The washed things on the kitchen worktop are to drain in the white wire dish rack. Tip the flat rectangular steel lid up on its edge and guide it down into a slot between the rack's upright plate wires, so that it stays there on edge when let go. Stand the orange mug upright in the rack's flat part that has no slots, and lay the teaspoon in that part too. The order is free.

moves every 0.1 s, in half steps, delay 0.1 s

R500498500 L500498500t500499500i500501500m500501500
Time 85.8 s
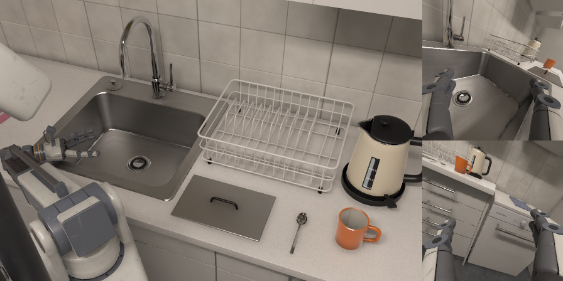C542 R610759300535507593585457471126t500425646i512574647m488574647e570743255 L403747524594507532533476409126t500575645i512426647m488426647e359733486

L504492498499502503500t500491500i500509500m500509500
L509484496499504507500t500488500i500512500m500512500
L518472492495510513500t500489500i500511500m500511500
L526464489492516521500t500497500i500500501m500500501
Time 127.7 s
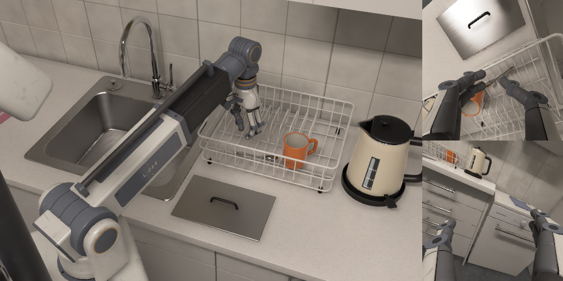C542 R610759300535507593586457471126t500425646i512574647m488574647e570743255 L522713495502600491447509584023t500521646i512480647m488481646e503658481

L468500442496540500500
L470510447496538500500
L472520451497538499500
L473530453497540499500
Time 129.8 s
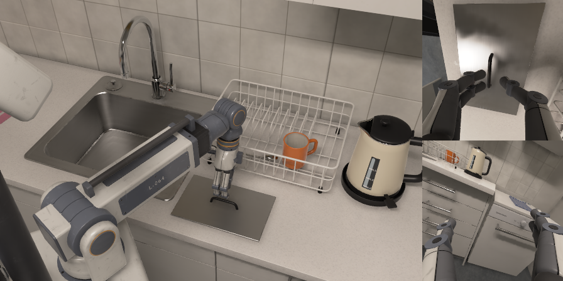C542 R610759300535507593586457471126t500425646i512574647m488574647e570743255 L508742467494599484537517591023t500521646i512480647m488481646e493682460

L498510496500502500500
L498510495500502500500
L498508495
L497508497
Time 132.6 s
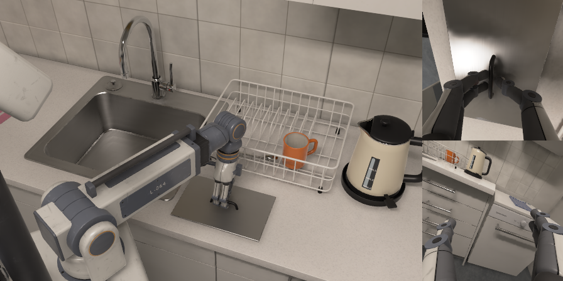C542 R610759300535507593586457471126t500425646i512574647m488574647e570743255 L507750465493598484539517590007t500511646i512488647m488487646e492689458

Lt500495500i500500499m500504501
Lt500499499m500504500
Lt500497498i500504499m500502499
Lt500486492i500514495m500510494
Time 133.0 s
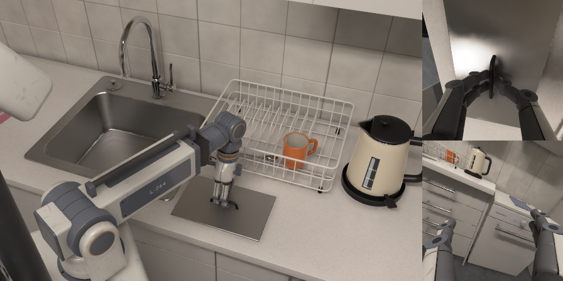C542 R610759300535507593586457471126t500425646i512574647m488574647e569743255 L507750465493599484539517590003t500509646i512488646m488490647e492689458

Lt500475485i500521491m500518490
Lt500470481i500523488m500522488
Lt500477485
Lt500478486
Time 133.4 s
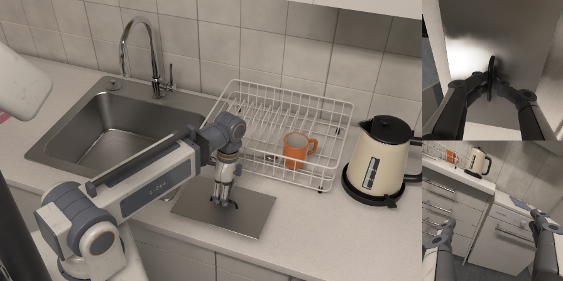C542 R610759300535507593586457471126t500425646i512574647m488574647e569743255 L507750465493599484539517590000t500502642i512494645m488493645e492689458

Lm500520490
hold
hold
L498482501
L498466501497496497500
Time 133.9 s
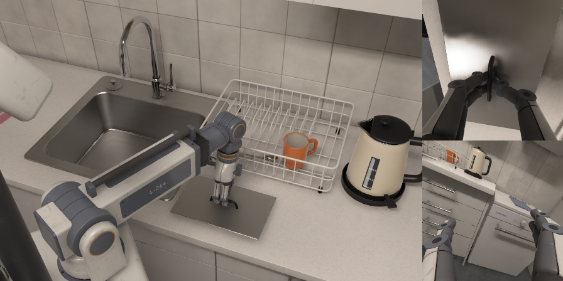C542 R610759300535507593586457471126t500425646i512574647m488574647e569743255 L507749465493598484539517590000t500502642i512494645m488493645e492688458

L499458498489486494500
L500456496483478492500
L503452492478474490500
L504448485478472490500t500479487i500520489m500520489
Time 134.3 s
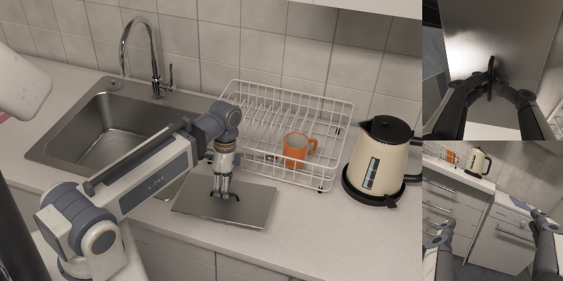C542 R610759300535507593586457471126t500425646i512574647m488574647e570743255 L508739463503596471526527593000t500502642i512494645m488494645e489682462

L508444479476470491500
L512440473476468491500
L518436470476468491500
L519434470477470493500
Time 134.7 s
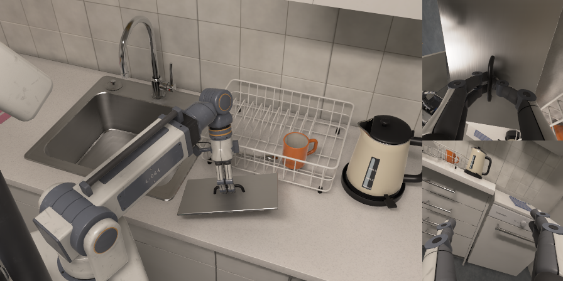C542 R610759300535507593586457471126t500425646i512574647m488574647e570743255 L512727457517589459507541591000t500502642i512494645m488494645e485676464

L521436473477470493500
L523438477476468495500
L525442487475468498500
L524446496475470498500
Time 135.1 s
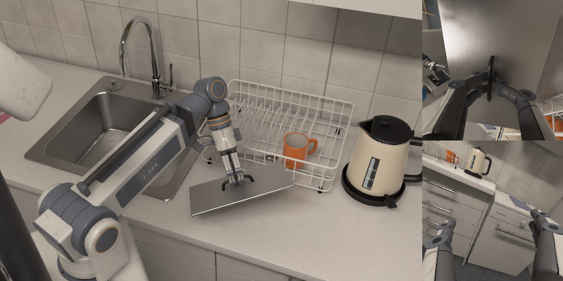C542 R610759300535507593586457471126t500425646i512574647m488574647e570743255 L517716453528582451490554584000t500502642i512494645m488494645e483670464

L525452507476470500500
L524456516476470500500
L524462524475470502500t500480488i500521489
L522464530474470505500
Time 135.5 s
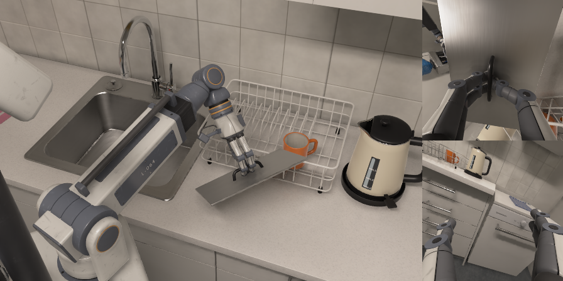C542 R610759300535507593586457471126t500425646i512574647m488574647e570743255 L523706457540572444471568567000t500502642i512495645m488494645e482667470

L521468537474470505500
L520468541474472505500
L518472547475474507500
L517472549473474508500
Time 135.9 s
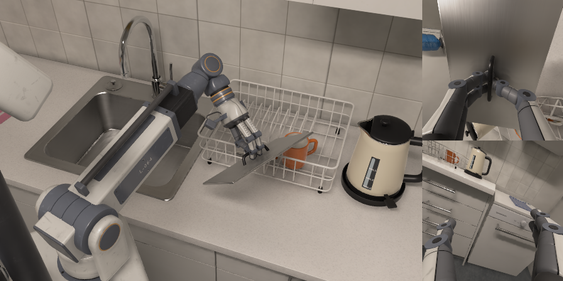C542 R610759300535507593586457471126t500425646i512574647m488574647e570743255 L527700464548564440458576549000t500502643i512495645m488494645e483666480

L514474553473474508500
L513476555471474508500
L514478557471474508500
L514478557471474508500
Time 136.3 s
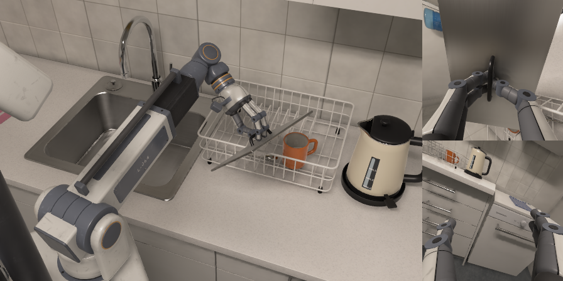C542 R610759300535507593586457471126t500425646i512574647m488574647e570743255 L531695477557554438445581520000t500502643i512495645m488494645e483666492

L512478558473474508500
L511478561473476508500
L509480561471476508500
L510482563471476508500
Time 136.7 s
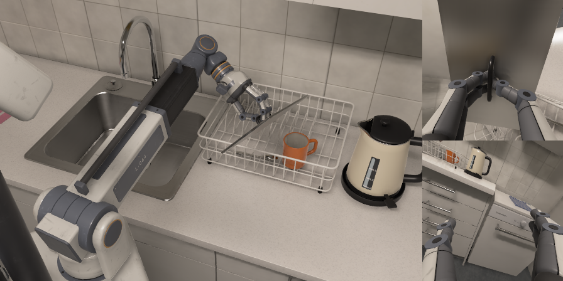C542 R610759300535507593586457471126t500425646i512574647m488574647e570743255 L534691488564546438439579496000t500502643i512495645m488494645e482667504

L510482563471476508500
L510482563471476508500t500481489i500521488m500521488
L510484563471476508500
L511486565471474508500
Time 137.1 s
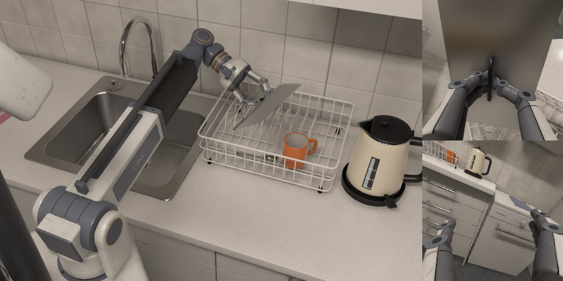C542 R610759300535507593586457471126t500425646i512574647m488574647e570743255 L536688502571537441437571469000t500502643i512495645m488494645e481668515

L510486568471474508500
L510486568471476508500
L510488568469476509500
L510488568471476508500
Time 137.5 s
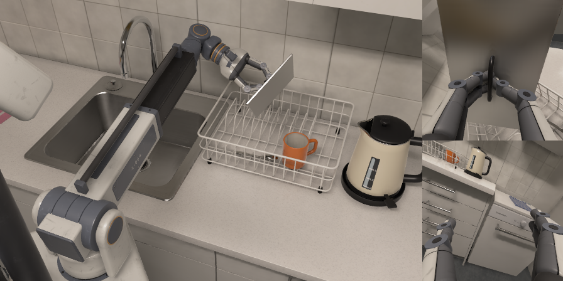C542 R610759300535507593586457471126t500425646i512574647m488574647e570743255 L539686516579530447440558444000t500502643i512495645m488494645e480670526

L511490565471476508500
L512492562471476508500
L510496557471476508500
L506498550471474508500
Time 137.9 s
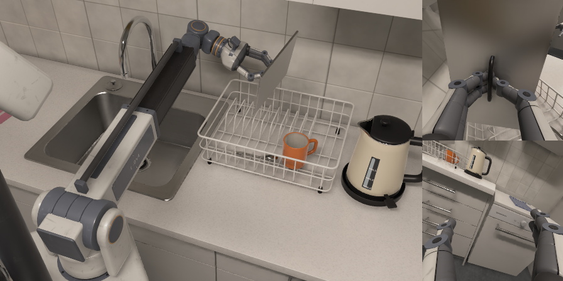C542 R610759300535507593586457471126t500425646i512574647m488574647e570743255 L542685530586525455448540424000t500502643i512495645m488494645e479671534

L505504541471474508500t500482490i500522487
L505508535471476508500
L504512529471476508500
L503514521471476508500
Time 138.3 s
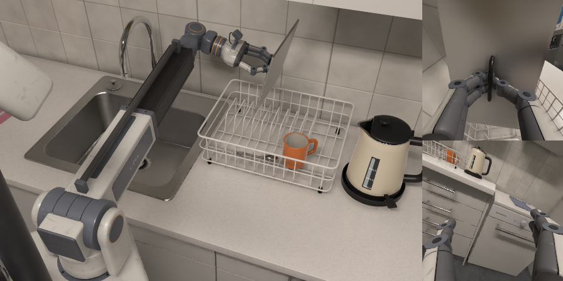C542 R610759300535507593586457471126t500425646i512574647m488574647e570743255 L543687538591522466461519410000t500502643i512495645m488494645e478675536

L500516511473478508500
L500518504476480506500
L498524501486488504500
L499526498
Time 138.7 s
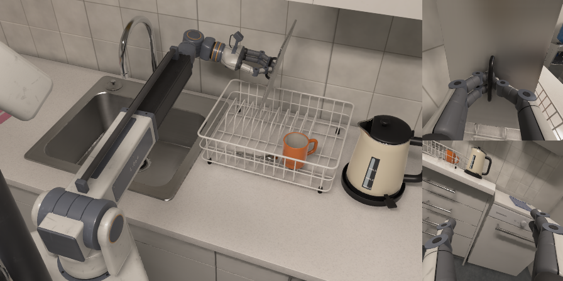C542 R610759300535507593586457471126t500425646i512574647m488574647e570743255 L544692540594522474473502404000t500502643i512495645m488494644e476679532

L497516499
L497504499
hold
hold
L497504499
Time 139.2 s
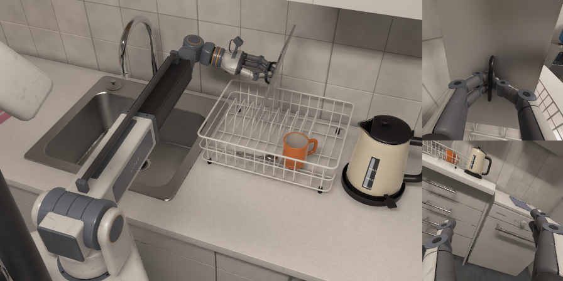C542 R610759300535507593586457471126t500425646i512574647m488574647e570743255 L544694540594522475473502404000t500502643i512495645m488494644e476681532

L493514499500502500500
L491526500499504498500
L489534500
L489544500502502499500
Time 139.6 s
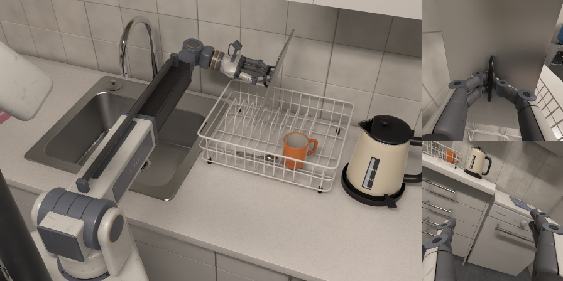C542 R610759300535507593586457471126t500425646i512574647m488574647e570743255 L542700540594521473472502404000t500502643i512495645m488494644e475686533

L489550500
L492550501t500483491i500523486m500521487
L493548503
L495538502
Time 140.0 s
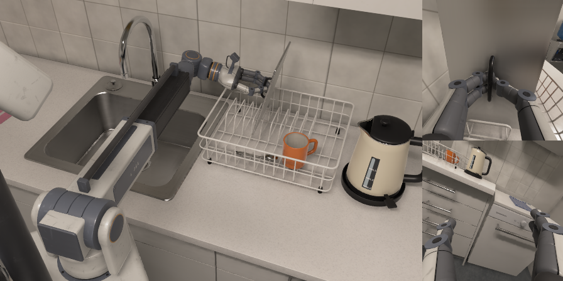C542 R610759300535507593586457471126t500425646i512574647m488574647e570743255 L541711541594521472471502404000t500502643i512495645m488494644e474695534

L496530500
L496518500
L496512500
hold
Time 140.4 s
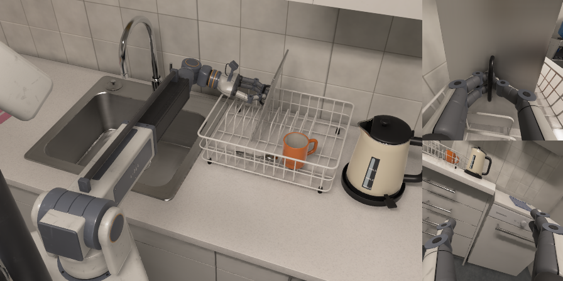C542 R610759300535507593586457471126t500425646i512574647m488574647e570743255 L540716541594521473471502404000t500502643i512495645m488494644e474700534

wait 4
L499496498
hold
hold
L497498499
L497502499t500484492i500523485
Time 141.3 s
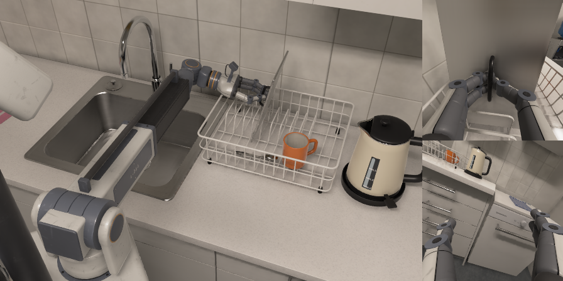C542 R610759300535507593586457471126t500425646i512574647m488574647e570743255 L540716541594521473471502404000t500502643i512495645m488494644e474700534

L498508501
L498510501499500498500
L497508499
L497508499
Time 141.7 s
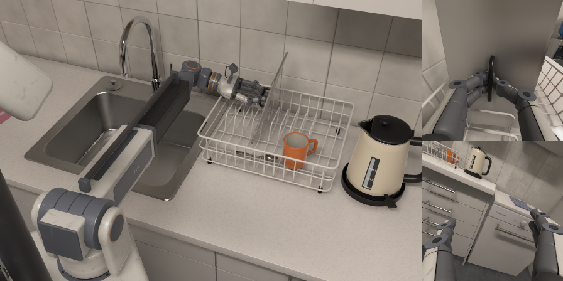C542 R610759300535507593586457471126t500425646i512574647m488574647e569743255 L540718541594520472471502404000t500502642i512495644m488494644e474702534

L499496498
hold
hold
hold
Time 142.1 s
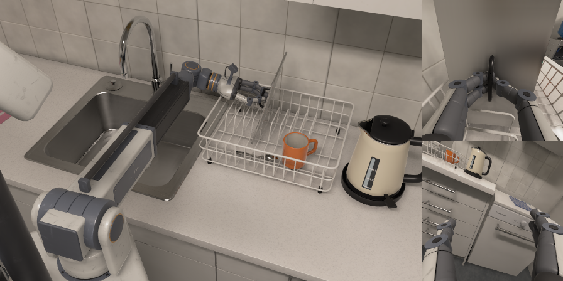C542 R610759300535507593586457471126t500425646i512574647m488574647e569743255 L540718541594521472471502404000t500502643i512495644m488494644e474702534

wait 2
L496496502t500491496i500514492m500513493
L494496501t500499500i500502500m500501500
L492496501t500501500i500499500m500499500
L492496501t500503500i500498500m500498500
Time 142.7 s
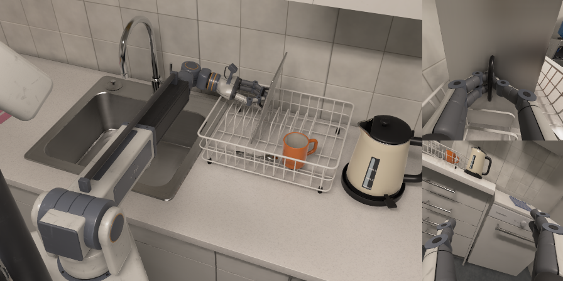C542 R610759300535507593586457471126t500425646i512574647m488574647e570743255 L539718541594521472471502404000t500504643i512493645m488492645e473702534

L493496503t500503499i500497499m500497499
L494496501t500510500i500493500m500493500
L494496501t500522502i500480501m500481501
L492496501t500532502i500471501m500474502
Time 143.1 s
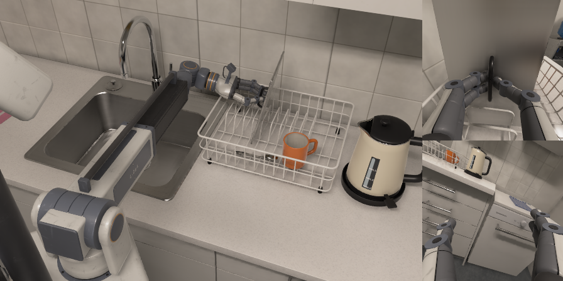C542 R610759300535507593585457471126t500425646i512574647m488574647e570743255 L538717542594521472471502404019t500518644i512482645m488481645e472702535

L483492505t500523502i500478501m500480501
L473484508i500488501
L461464502m500496500
L457446492
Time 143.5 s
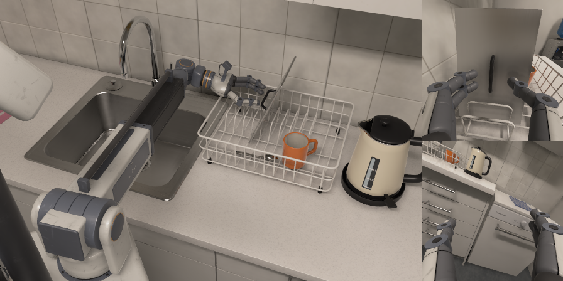C542 R610759300535507593586457471126t500425646i512574647m488574647e570743255 L533714543594521473471502404053t500535645i512465647m488466646e468699535

L454430485
L453420482
L453416477
L455418478
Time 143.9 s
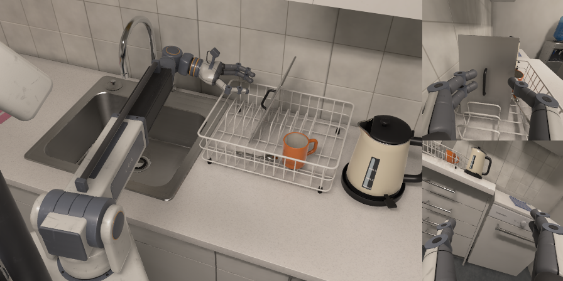C542 R610759300535507593585457471126t500425646i512574647m488574647e570743255 L523697538594521473472502404053t500536645i512465647m488466646e460686531

L461426480
L467438484
L474454490
L483470492
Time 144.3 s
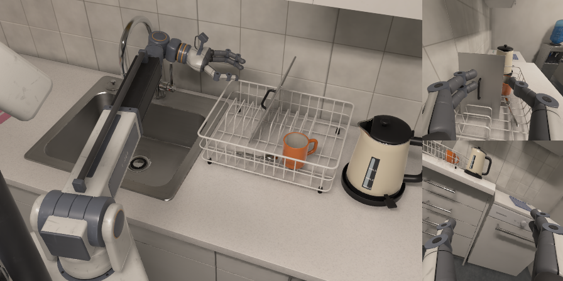C542 R610759300535507593585457471126t500425646i512574647m488574647e570743255 L517685536594521473472502404053t500536645i512465647m488466646e454675528

L491484495
hold
hold
L500498500
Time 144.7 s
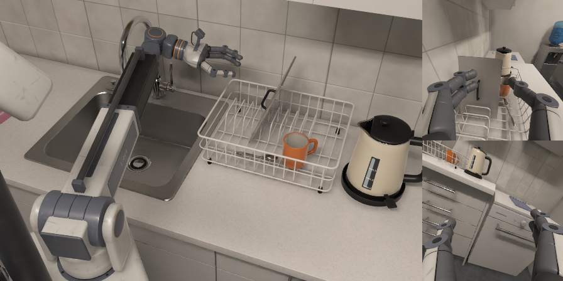C542 R610759300535507593585457471126t500425646i512574647m488574647e570743255 L516684535594521472471502404053t500536645i512465647m488466646e453674527

hold
hold
hold
hold
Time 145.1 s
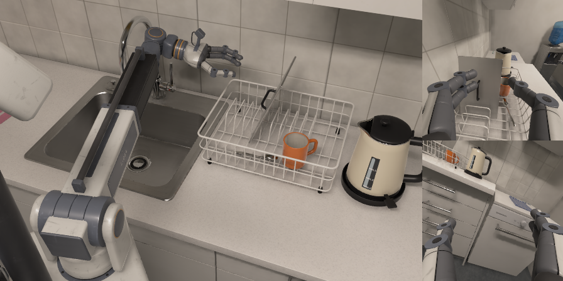C542 R610759300535507593585457471126t500425646i512574647m488574647e570743255 L516684535594521472471502404053t500536645i512465647m488466646e453674527

hold
hold
hold
hold
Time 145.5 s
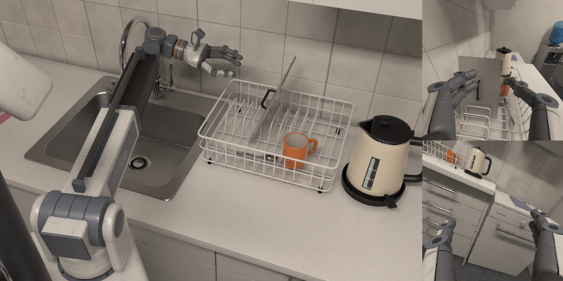C542 R610759300535507593585457471126t500425646i512574647m488574647e570743255 L516684535594521472471502404053t500536645i512465647m488466646e453674527

done
